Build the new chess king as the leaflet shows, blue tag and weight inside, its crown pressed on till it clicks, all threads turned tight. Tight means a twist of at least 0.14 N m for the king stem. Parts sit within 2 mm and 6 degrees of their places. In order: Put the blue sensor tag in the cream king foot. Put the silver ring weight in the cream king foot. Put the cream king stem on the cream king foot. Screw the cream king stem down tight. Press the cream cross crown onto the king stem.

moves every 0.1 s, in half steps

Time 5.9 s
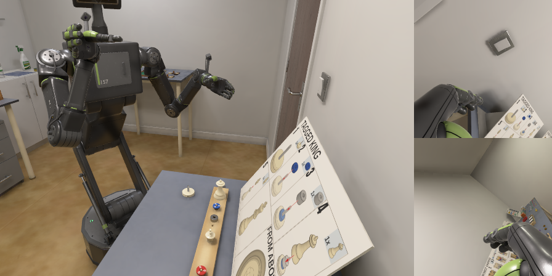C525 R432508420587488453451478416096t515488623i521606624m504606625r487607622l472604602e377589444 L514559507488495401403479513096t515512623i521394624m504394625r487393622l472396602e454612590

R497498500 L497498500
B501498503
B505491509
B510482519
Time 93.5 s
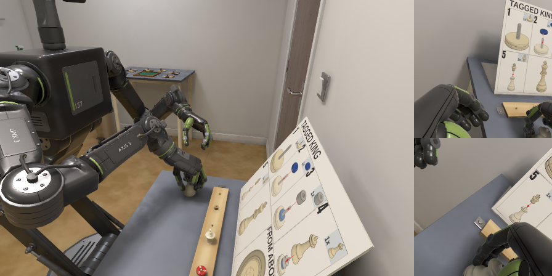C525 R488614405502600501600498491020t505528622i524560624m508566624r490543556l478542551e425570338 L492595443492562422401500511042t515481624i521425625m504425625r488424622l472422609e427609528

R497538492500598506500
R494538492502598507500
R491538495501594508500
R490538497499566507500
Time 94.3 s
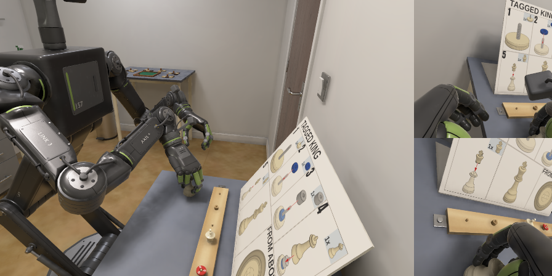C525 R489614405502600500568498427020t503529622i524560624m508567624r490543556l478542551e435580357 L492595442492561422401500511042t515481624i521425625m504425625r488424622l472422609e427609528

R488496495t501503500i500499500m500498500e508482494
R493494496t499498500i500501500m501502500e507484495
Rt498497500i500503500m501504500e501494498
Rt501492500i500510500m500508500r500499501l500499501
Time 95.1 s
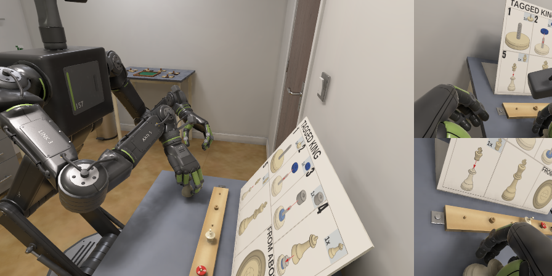C525 R488613404499600500568501427040t513519624i524574625m507575625r490541561l478540555e436578356 L492595442491562422401500511042t515481624i521425625m504425625r488424622l472422609e427609528

R499474502m499506501e516466493
R499452502r500499503e529432485
R498430499t501498500r500500502e534408482
R497422500l500500501e530406486
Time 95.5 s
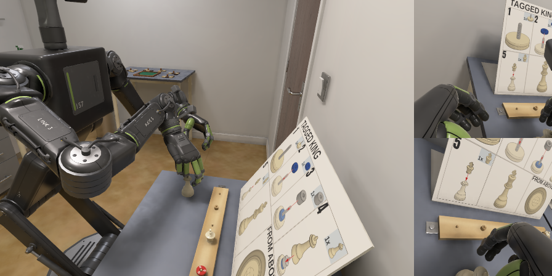C525 R488602404500600500568500426052t515513624i523580625m506580626r490540566l479539559e441565353 L492595442491562422401500511042t515481624i521425625m504425625r488424622l472422609e427609528

R497446500e516442493
Re506478500
hold
R498498499
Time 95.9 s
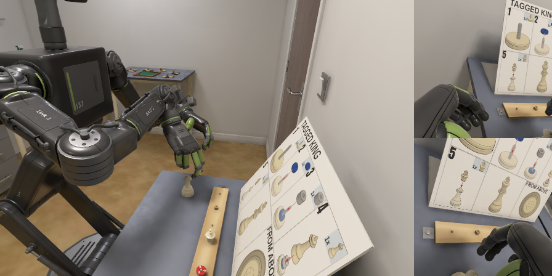C525 R488598404499600500568501426052t515513624i523580625m506581626r490540566l478539560e443558352 L492595442491562422401500511042t515481624i521425625m504425625r488424622l472422609e427609528

hold
Rt500497501i499504501m500495498
Rt500490501i497513501m499478487
Rt500482500i495517500m499466469
Rt500480498i494519497m500472461
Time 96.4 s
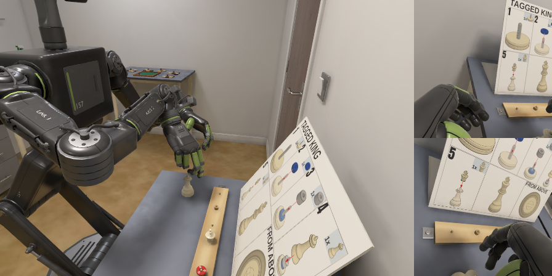C525 R488598404500600500568501426057t515503625i520593627m505556610r490540566l478539560e443558352 L492595442491562422401500511042t515481624i521425625m504425625r488424622l472422609e427609528

Rt501485498i495513497m501486468
Rt500492498m501497481
hold
Rm500500496
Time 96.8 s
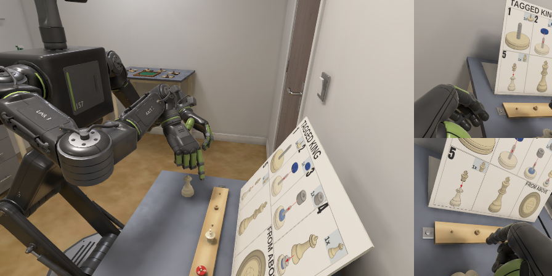C525 R488598404500600500568501426072t515487623i515606624m506543576r490540566l478539560e443558352 L492595442491562422401500511042t515481624i521425625m504425625r488424622l472422609e427609528

Rm500500498
hold
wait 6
R499496486502504494500t501505502i500496502e493488484
R501494472506508487500t500516502i499482502
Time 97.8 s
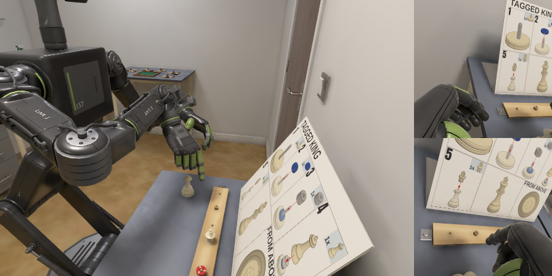C525 R488598403503600501566499425067t515491624i515603625m506543574r490540566l478539560e443557351 L492595442491562422401500511042t515481624i521425625m504425625r488424622l472422609e427609528

R502494457510512479500i499484501
R503496447514514475500i500489500
R504498440516516472500t500507499i500491499
R504500440515516470500t500510500i500488500
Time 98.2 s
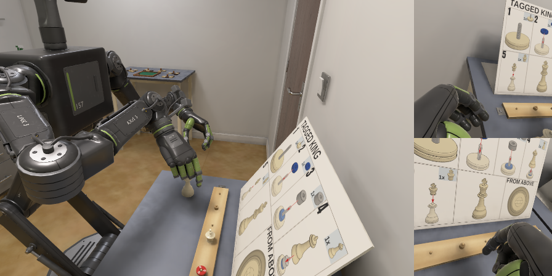C525 R490597392522597510557496418042t515506625i515584625m506543574r490540566l478539560e434558340 L492595442491562422401500511042t515481624i521425625m504425625r488424622l472422609e427609528

R504502440515516470500t500511500i500488500e442506451
R504504440515516470500t500511500i500495500
R504508440515516470500t500509500i500495500
R505512441515516470500t501504499i501492499m500500499r500500499
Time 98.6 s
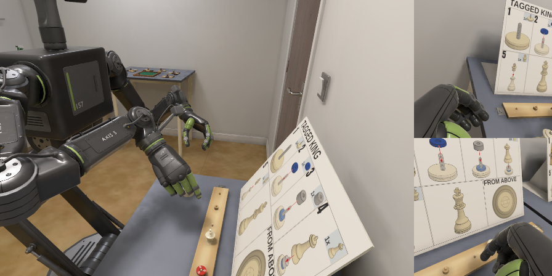C525 R492598380541590516548494412026t515518625i515575625m506543574r490540566l478539560e421560330 L492595442491562422401500511042t515481624i521425625m504425625r488424622l472422609e427609528

R505514441515516470500t500501500i500497500m500501500r501500500
R505516441515516470500t501506499i501493499m500501500r500500499
R505518441516516472500t501517497i502485497m500500497r500500497l501500498
R506520444515516473500t500503500i500498500m500499500r499500500l501500500e450506481
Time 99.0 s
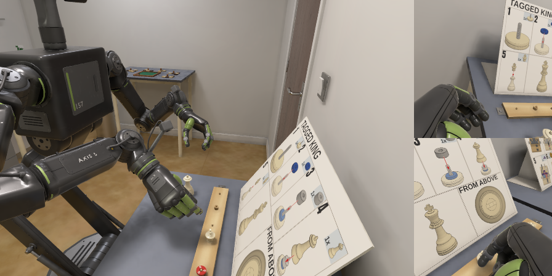C525 R495602366563575520534496406008t516530623i517561623m506544572r490540564l479539559e408563324 L492595442491562422401500511042t515481624i521425625m504425625r488424622l472422609e427609528

R506524447513516472500t499495501i499508501m500500501r500500501e459504486
R506524450512514474500m500500502
R504518461510512479500
R501512474507508485500
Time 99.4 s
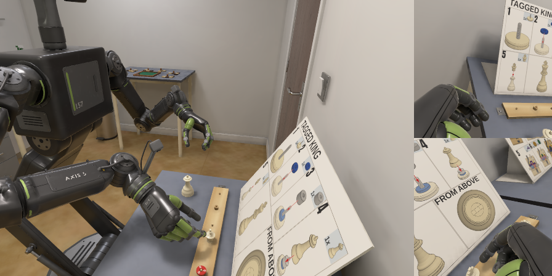C525 R497607357576562519525499403021t515522624i515572625m506543574r490540566l479539559e400564322 L492595442491562422401500511042t515481624i521425625m504425625r488424622l472422609e427609528

R500504487504504493500
R498500496
hold
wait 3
R499496504
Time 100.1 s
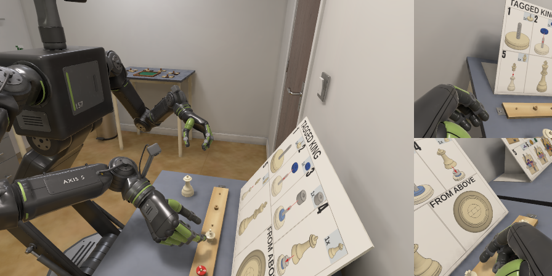C525 R497607355578560519524500403021t515521624i515572625m506543574r490540566l479539559e399565321 L492595442491562422401500511042t515481624i521425625m504425625r488424622l472422609e427609528

hold
hold
hold
R507512504
R515526505
